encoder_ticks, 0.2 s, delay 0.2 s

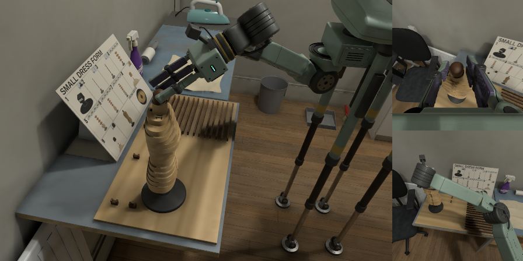R joints -17 115 -68 65 -127 92 57, 748 502 388, 79 27 -55, 32 -95 0, 38. Torso joints 601. Base. Camera 643 1059 756, 3 -76 -65, -100 -8 4
1857,3353,1270,2789,605,3096,2691,38,601,0,0,2048

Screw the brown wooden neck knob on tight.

1992,3251,1436,2848,826,2916,2288,38,601,0,0,2048
